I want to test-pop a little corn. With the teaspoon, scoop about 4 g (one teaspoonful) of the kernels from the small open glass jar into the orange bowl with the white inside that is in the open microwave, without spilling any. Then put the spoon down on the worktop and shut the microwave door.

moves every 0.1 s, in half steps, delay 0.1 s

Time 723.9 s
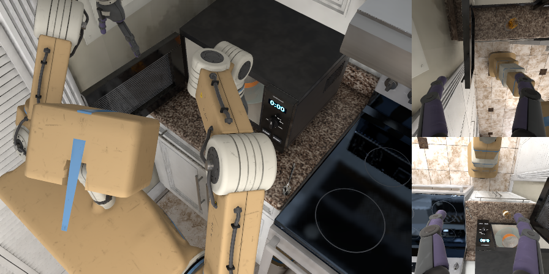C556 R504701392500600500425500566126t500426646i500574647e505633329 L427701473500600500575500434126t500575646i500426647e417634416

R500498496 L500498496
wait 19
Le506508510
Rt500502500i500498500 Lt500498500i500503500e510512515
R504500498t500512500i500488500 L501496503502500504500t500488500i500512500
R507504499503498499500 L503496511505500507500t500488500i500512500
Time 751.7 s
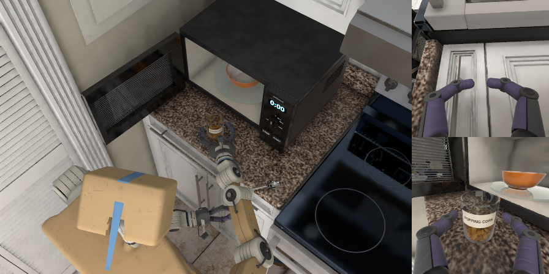C556 R496807468482516597598500518084t500449646i500550647e522798345 L511861408599500515500600500020t500519630i500482630e395828392

Rt500505500i500496500
hold
Ri500495500
Ri500495500
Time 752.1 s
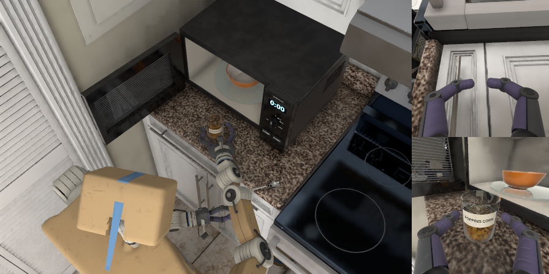C556 R496807468482516597598500518075t500454646i500545647e522798345 L511861408599500515500600500020t500519630i500482630e395828392

Rt500501500i500495500
Rt500501500i500495500
Rt500497500i500495500
Ri500495500
Ri500495500
Ri500495500
Ri500495500
Ri500495500
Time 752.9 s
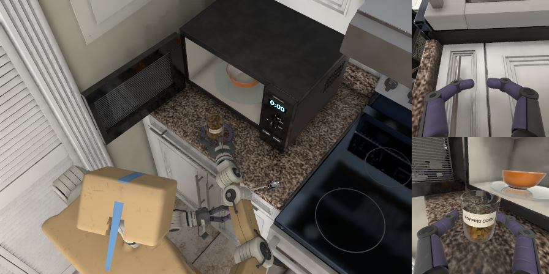C556 R496807468482516597598500518069t500451646i500537647e522798345 L511861408599500515500600500020t500519630i500482630e395828392

Rt500504499i500496499
Rt500510499i500487497
Rt500517498i500478494
Rt500519498i500475493
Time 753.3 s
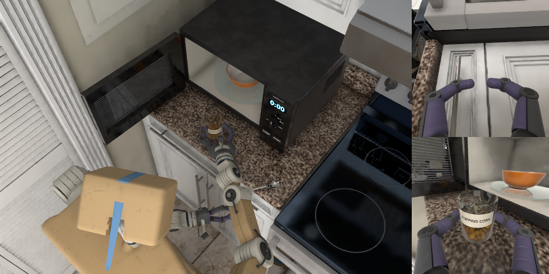C556 R496807468482516597598500518059t500456646i500531646e522798345 L511861408599500515500600500020t500519630i500482630e395828392

hold
Rt500522497i500473492
Ri500472492
hold
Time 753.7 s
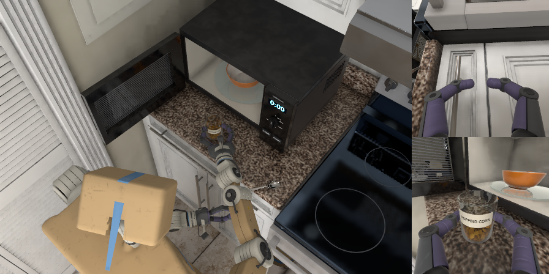C556 R495807468482516597598500518056t500458646i500531646e522798345 L511861408599500515500600500020t500519630i500482630e395828392

hold
hold
R501496498
R503496499
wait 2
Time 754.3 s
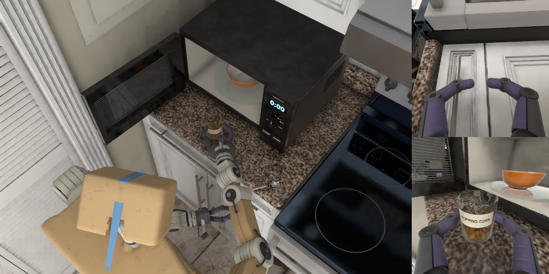C556 R496807469482516597598500518056t500458646i500531646e522798345 L511862408599500515500600500020t500519630i500482630e395828392

hold
R499492497 L501494498
R499484497e505482503 L501486498e502490497
R499470497e503468502 L499474497e503476495
R500458496e499458502 L499462497e503462495
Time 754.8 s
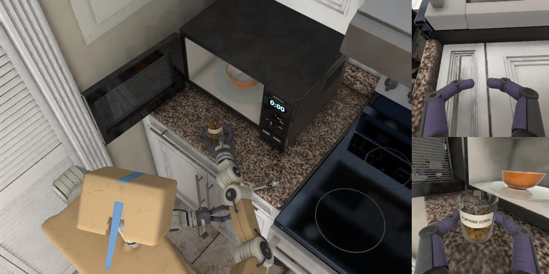C556 R496805469482516597598500518056t500458646i500531646e523795346 L512860408599500515500600500020t500519630i500482630e395826391

R498450496e497452501 L499452497e501456494
R499442497e499450502 L501444498e499456495
R499442497e499450502 L501444498e498458496
R499450497e499454502 L498452499e501458498
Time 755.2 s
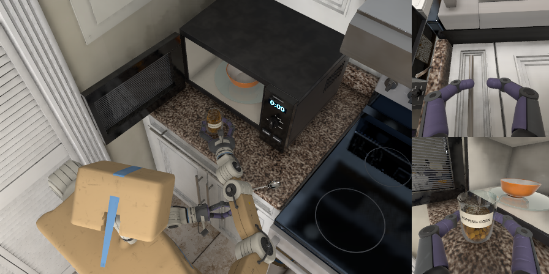C556 R496795469482516597598500518056t500458646i500531646e523785346 L512850408599500515500600500020t500519630i500482630e394817390

R500454496e499454502 L499454497e501458498
R500454496e499454502 L499456497e503458499
R502456497e497454501 L501456498e505458499
R499456497e496454502 L499456497e504458498
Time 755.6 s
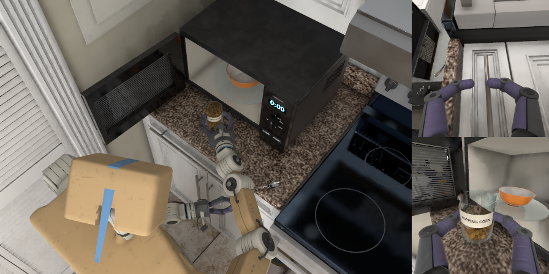C556 R496786469482516597598500518056t500458646i500531646e523776345 L511840408599500515500600500020t500519630i500482630e394808389

R499454497e496456502 L499456497e503458499
R499452497e499454502 L499456497e503458499
R500454496e499456502 L501456498e503458499
R500454496e499456502 L499456497e504458498
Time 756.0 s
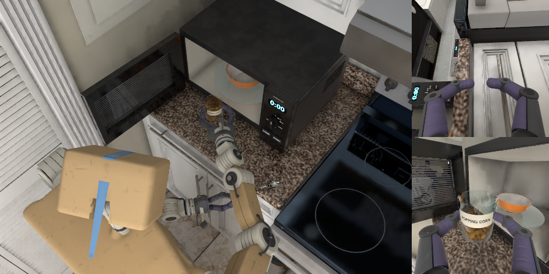C556 R496777469482516597598500518056t500458646i500531646e522767345 L511832408599500515500600500020t500519630i500482630e394799389

R500458496e497456501 L499458497e504458498
R499456497e496454502 L499458497e504458498
R499456497e496454502 L499456497e504458500
R499456497e499456502 L499458497e505458499
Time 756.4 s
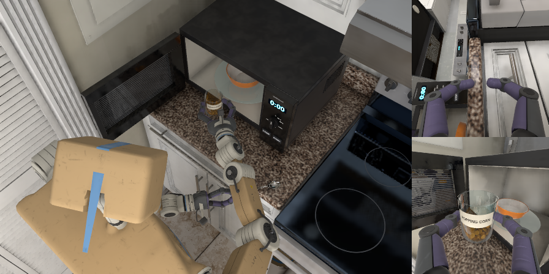C556 R496769469482516597598500518056t500458646i500531646e522760345 L511824408599500515500600500020t500519630i500482630e394792388

R500462496e497458501 L499464497e507458499
R500470496e496464500 L499472497e510462499
Re497478501 Le508478498
hold
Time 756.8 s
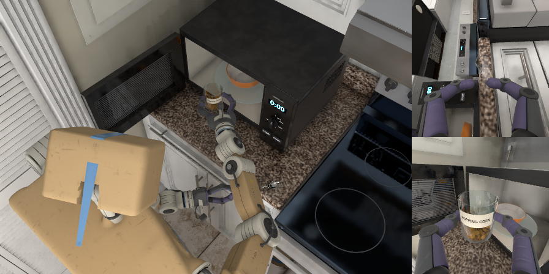C556 R496762469482516597598500518056t500458646i500531646e522752345 L511817408599500515500600500020t500519630i500482630e395784387

L501496498
hold
hold
R502494492501500498500 L505498499503500502500
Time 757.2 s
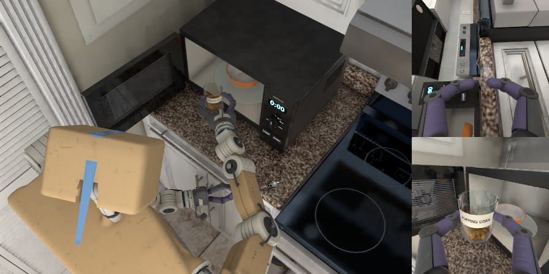C556 R496762469482516597598500518056t500458646i500531646e522751345 L512817408599500515500600500020t500519630i500482630e395783387

R506496485501500494500t500525495i500466488 L513500498508498502500
R513500477501502489500t500526495i500465487 L524500498512498502500
R519500471502502488500 L531502499515498502500
R525502464504502481500i500465487 L534500501514498503500
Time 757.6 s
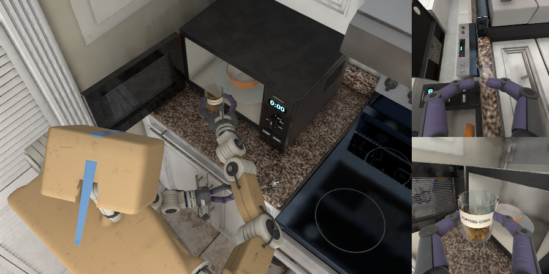C556 R498762466484516597598495517056t500458646i500530646e525753342 L515817408599500516499600507020t500519630i500482630e401783387

R529504457504502477500 L531498502508498502500
R530506451502504476500 L527498501
R533504450503504474500 L522498501502500501500
R530506451503504474500e538506462 L516498500
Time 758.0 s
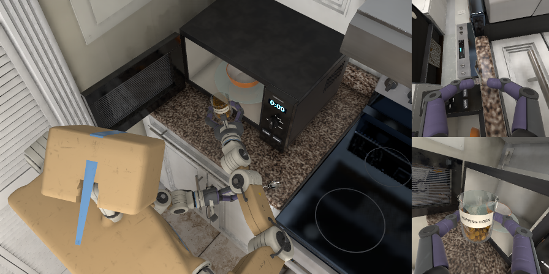C556 R503764458488517598597481515056t500458646i500530646e531756336 L521818409599500517498599511020t500519630i500482630e406782388

R533506450504504472500 L511496501t500495500i500505500
R532506452505504475500
R531506453505502475500 Lt500495500
R530506451503504474500 Lt500497500i500505500
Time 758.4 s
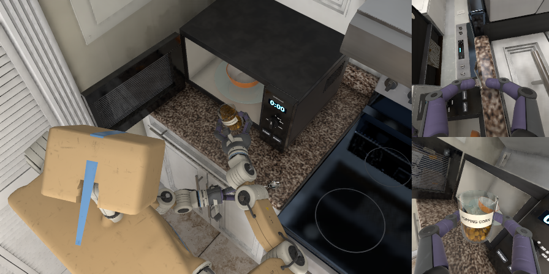C556 R512766447494516599591460511056t500458646i500530646e540758324 L524818409599500517498599512012t500515630i500486630e409781388

R530506451503504474500 Lt500497500i500505500
R531506453503504474500e527498460 Lt500497500
R529506457505504475500e525496464 Lt500496500i500505500
R526504462505502480500 Lt500496500i500505500
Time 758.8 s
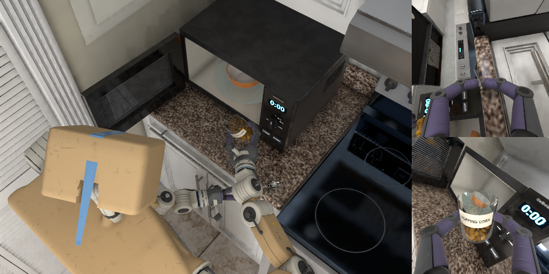C556 R518768438499515599583445509056t500458646i500530646e544759318 L523818409599501517497599512005t500512630i500490630e409781388

R520504470503502483500 Lt500496500i500505500
R512502479502502488500 Lt500499498i500503498
R506500485502502492500 L498498499t500494495i500511492
R502498492 Lt500489491i500518486
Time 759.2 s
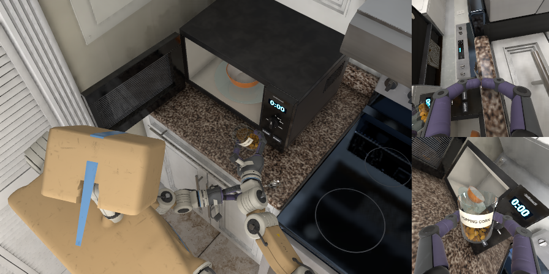C556 R523769431503512599575434506056t500458646i500530646e547759311 L524818409599500517497599512000t500509630i500493631e409781388

Lt500488491i500520485
R498496499 Lt500487491
Lt500488492
L496494500498500499500
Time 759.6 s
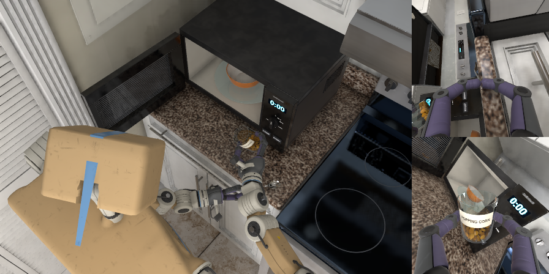C556 R523769431503512599575434506056t500458646i500530646e547759311 L524818409599500517498599512000t500508629i500493630e409781388

L494488499496500500500i500521485
L492482498493500501500
L490476497489500499500
L490472497488500498500
